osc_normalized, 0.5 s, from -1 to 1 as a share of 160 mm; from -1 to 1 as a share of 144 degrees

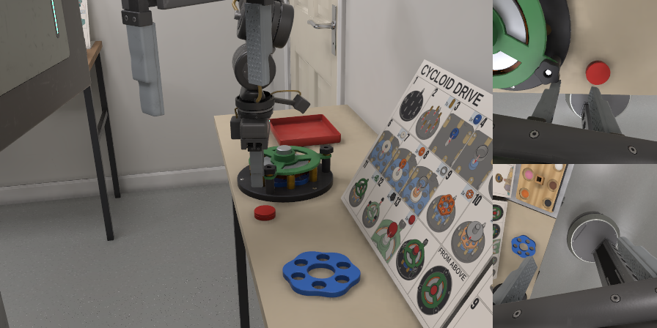R 394 -203 378, 0 0 -100, -66 -76 0, 110. L 376 301 67, 0 1 -100, 3 -100 -1, 38. Base. Camera 491 -701 511, -12 91 -38, 99 11 -5

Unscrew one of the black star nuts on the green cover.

[0.000, 0.000, 0.000, 0.000, 0.000, 0.000, -1.00, 0.219, 0.050, 0.003, 0.000, 0.000, 0.000, 0.31, 0.000, 0.000, 0.000]
